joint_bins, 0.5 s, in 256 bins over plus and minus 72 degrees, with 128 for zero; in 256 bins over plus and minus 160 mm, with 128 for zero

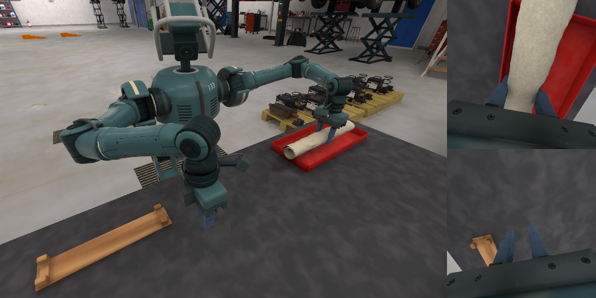R joints 100 33 -82 71 -86 105 -50, 554 -211 138, 0 1 -100, 100 -1 0, 26. L joints 126 66 -122 97 -76 90 -63, 450 386 91, 1 0 -100, -100 0 -1, 40. Torso joints 244. Base. Camera 818 -335 525, -69 45 -57, 54 84 1

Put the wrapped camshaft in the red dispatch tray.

128 128 128 128 128 128 128 60 131 150 130 124 116 138 105 61 128 128 128 128
